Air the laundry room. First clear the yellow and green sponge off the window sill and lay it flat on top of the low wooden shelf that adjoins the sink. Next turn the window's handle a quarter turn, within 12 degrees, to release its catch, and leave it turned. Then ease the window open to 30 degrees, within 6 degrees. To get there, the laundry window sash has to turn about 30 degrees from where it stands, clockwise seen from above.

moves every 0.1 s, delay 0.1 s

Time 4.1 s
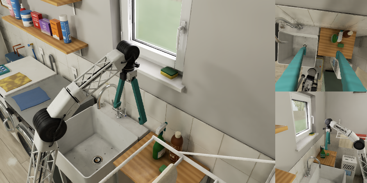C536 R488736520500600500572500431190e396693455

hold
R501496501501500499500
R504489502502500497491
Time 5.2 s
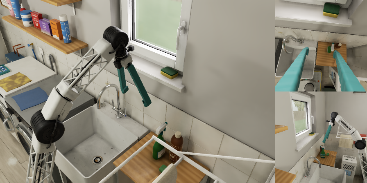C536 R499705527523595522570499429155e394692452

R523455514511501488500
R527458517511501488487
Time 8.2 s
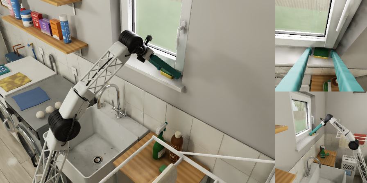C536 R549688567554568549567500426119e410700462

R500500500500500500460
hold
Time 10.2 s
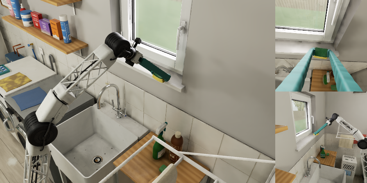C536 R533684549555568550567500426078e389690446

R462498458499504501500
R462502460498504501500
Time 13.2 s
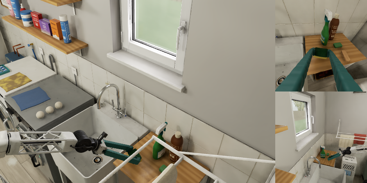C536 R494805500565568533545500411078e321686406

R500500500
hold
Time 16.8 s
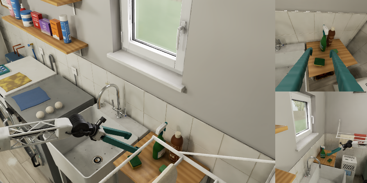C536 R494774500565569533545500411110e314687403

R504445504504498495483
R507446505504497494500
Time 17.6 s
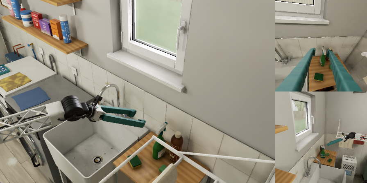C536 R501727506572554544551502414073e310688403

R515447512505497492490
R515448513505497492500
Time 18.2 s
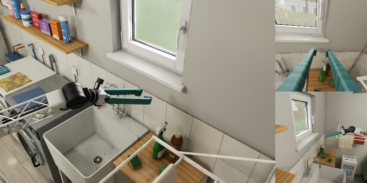C536 R510693514575540553557502418060e317686408

R516447514505497492500
R517448514505497492500
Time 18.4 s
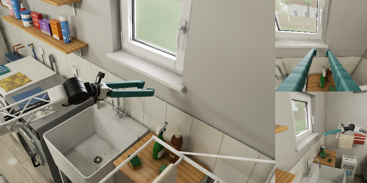C536 R513682517575535556559502419060e320686409

R518449515506497492500
R518450517506497491500
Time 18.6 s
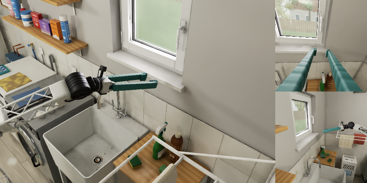C536 R517671520576530558561502421060e325685412

R520451519505497491500
R522451520506497491500
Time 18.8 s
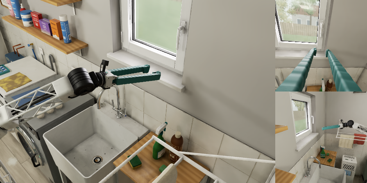C536 R521660524576524561562501422060e329684414

R524454522506497492500
R525458524505497492500
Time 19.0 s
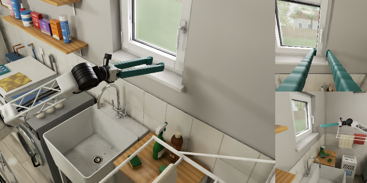C536 R525650528575519563564501423060e336684416

R525464525505498493500
R523472523504498494500
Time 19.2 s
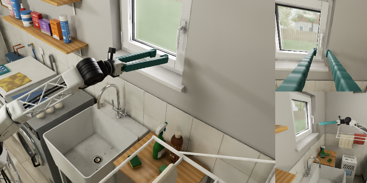C536 R531641533575515564565500424060e343683419

R519479520
R515487514503499497500
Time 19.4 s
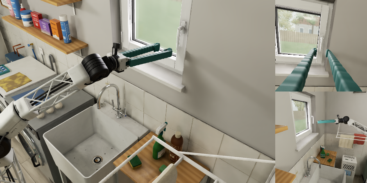C536 R535636537575512565566500425060e350683422

R510493510
R503496505
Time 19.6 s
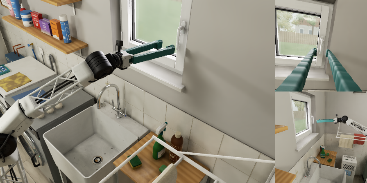C536 R538634540575510566566500425060e355683424

hold
R500499500
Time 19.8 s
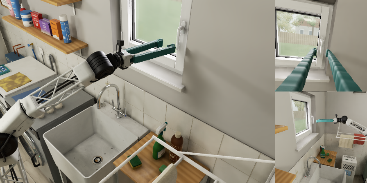C536 R538633541575509566566500425060e356683425

hold
R501501501500500500497
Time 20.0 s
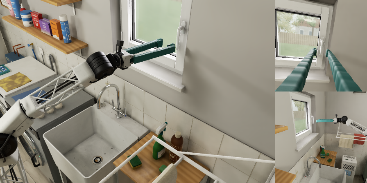C536 R538633541575509566566500425060e355683425

R504501504
R509501508500500500489
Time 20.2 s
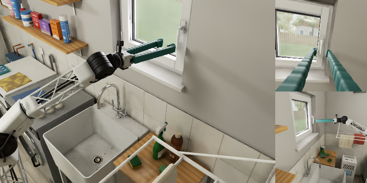C536 R538633541575509566566500425060e356683425

R517502513
R522502518500500500479
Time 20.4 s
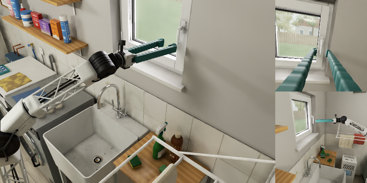C536 R541633543575509566566500425058e358683426

R527504522
R528503523500500499487
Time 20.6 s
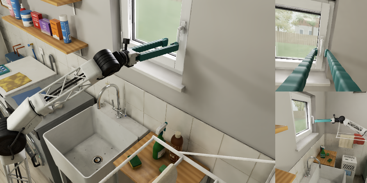C536 R546634548575510566566500425042e363684429

R524502520
R518502517501500499497
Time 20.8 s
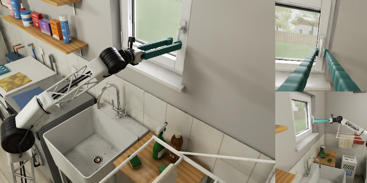C536 R552635553575510566566500425033e370685432

R512501511
R509500507
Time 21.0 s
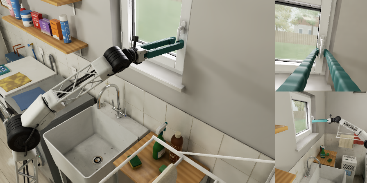C536 R555635556575510566566500425031e375686435

R505500503
hold
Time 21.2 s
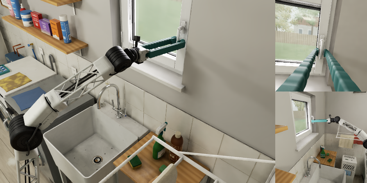C536 R557635557575510566566500425031e377686436

hold
R500499500500500500469
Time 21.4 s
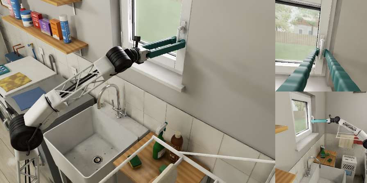C536 R557635557575509566566500425031e377686436

hold
R500500500
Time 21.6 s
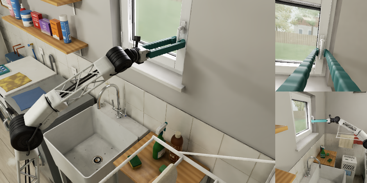C536 R557635557575509566566500425031e377686436

hold
hold
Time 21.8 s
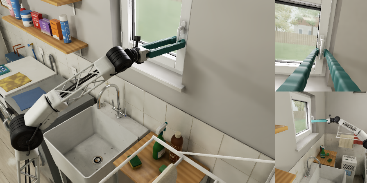C536 R557635557575509566566500425031e377686436

hold
hold
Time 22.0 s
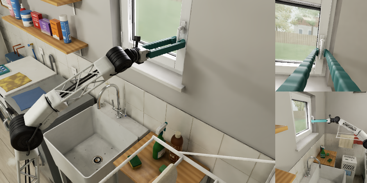C536 R557635557575509566566500425031e377686436

hold
hold
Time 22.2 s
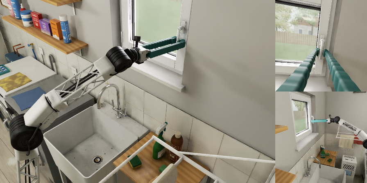C536 R557635557575509566566500425025e377686436

hold
hold
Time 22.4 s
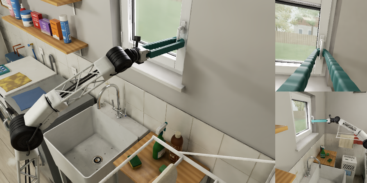C536 R557635557575509566566500425015e377686436

hold
hold
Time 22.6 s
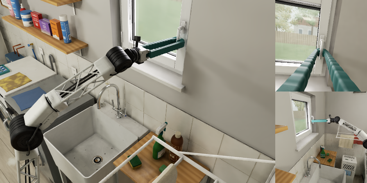C536 R557635557575509566566500425015e377686436

hold
hold
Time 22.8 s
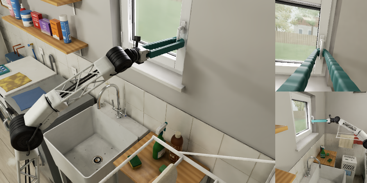C536 R557635557575509566566500425014e377686436

hold
R498500501503500502500
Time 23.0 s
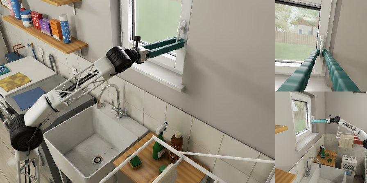C536 R557635557575509566566500425014e377686436

R497500503505500504500
R494499506509500508500
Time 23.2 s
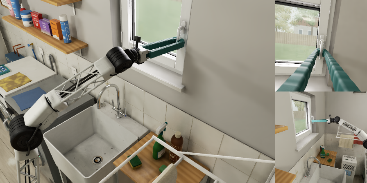C536 R557635557575509566566502425014e377686436

R492499508512499512500
R491498510513499513500
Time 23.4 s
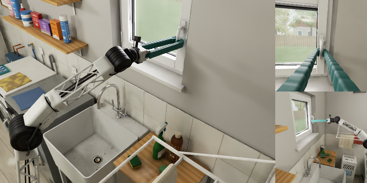C536 R556635558575510566565511425014e377686436

R490497510514499514500
R490495511515499514500
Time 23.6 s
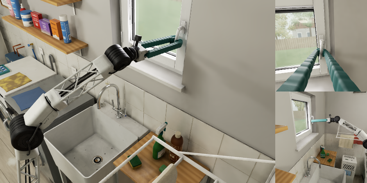C536 R554635560574511567563524426014e377686437

R490494511515498513500
R490493510515498513500
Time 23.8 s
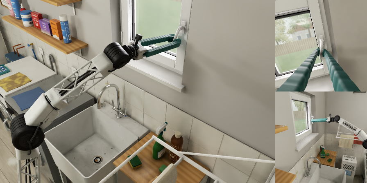C536 R553634561573512567560537429014e378687438

R490492510515499513500
R491491510515499513500
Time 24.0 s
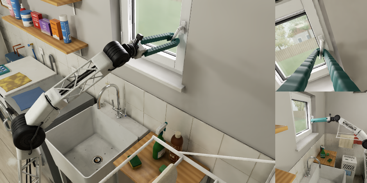C536 R551633563572513569556549433014e379687438

R491491509515498513500
R492490509515498513500
